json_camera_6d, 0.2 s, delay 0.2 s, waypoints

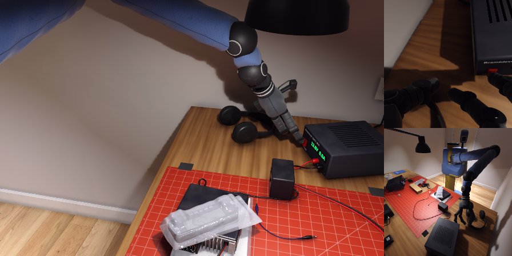R 307 -13 1032, 55 53 65, 12 72 -69, 43, tips 0 -24 177, 15 72 178, -15 11 178. Camera 571, 0 -87 -50
{"arm": {"position": [0.307, -0.013, 1.032], "rotation": [0.825, -0.458, -0.331, 0.121, 0.715, -0.688], "gripper": 0.043, "thumb": [0.000, -0.024, 0.177], "index": [0.015, 0.072, 0.178], "middle": [-0.015, 0.011, 0.178]}}

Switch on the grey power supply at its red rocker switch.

{"arm": {"position": [0.284, -0.012, 1.030], "rotation": [0.829, -0.453, -0.329, 0.119, 0.717, -0.687], "gripper": 0.043, "thumb": [0.000, -0.025, 0.176], "index": [0.015, 0.072, 0.178], "middle": [-0.015, 0.011, 0.178]}}
